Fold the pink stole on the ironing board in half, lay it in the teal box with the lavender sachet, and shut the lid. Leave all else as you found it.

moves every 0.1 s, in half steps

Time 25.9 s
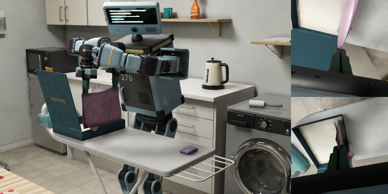C512 R455603788492599491574500433002e398550839 L421602751492599492574500433002e501564746

R474574515 L475574514497500500500
R465572531 L466574529
R457568538 L457570538e462528521
R453566543 L450566540e455524527
R452564544 L449564542
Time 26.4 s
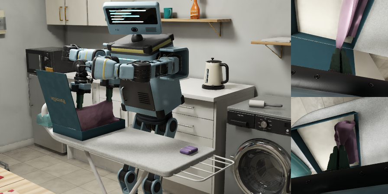C512 R446621795492599490574500433002e387559846 L412620757492599491574500433002e492573751

R451564543 L452566542
R451562543 L452562542
R451564543 L451562543
R451564543 L451564543
R452562542 L452564542
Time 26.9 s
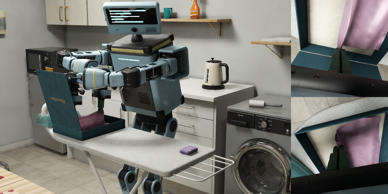C512 R432640808491599491574500433002e375569858 L398639771492599491574500433002e478583763

R453560540e469526549 L453562540
R458554536e474522545 L458554536
R467546531e480520537 L466546529
R477532521e487516525 L476532519
R487518510500500500518e491508516 L487518510499500502518
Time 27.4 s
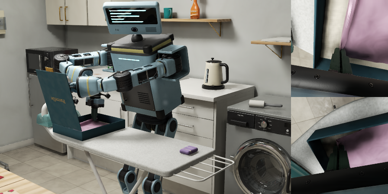C512 R421654818491599491574500433002e369576869 L387653780492599491574500433002e468589777

R495508504 L495506504
hold
R500500500
hold
hold
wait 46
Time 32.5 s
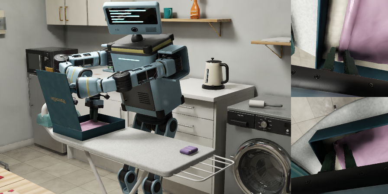C512 R421655818491599491574500433020e369576870 L387654780491599491575500433020e468589778

R500484500 L500486500
R501466498501500498503 L501466498501500498504
R502442497 L505442496
R501424498500500500504 L513430492501502498505e511460471
R498420499499500502500 L534440481501500498500
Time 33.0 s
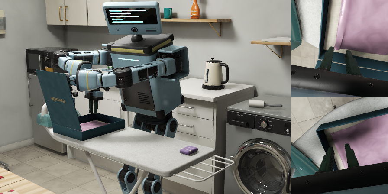C512 R421641818492599490574500433027e368569871 L389641779492599491574500433029e469583774

R493426500499500502503 L559458471502500497506
R488432499498500503500 L580476462506500495500
R484434498496500505504 L589484457506500495506
R484436498498500503500e499456519 L596492454506500495500e581498431
R486436499496500502504 L596492454508500493506e585496439
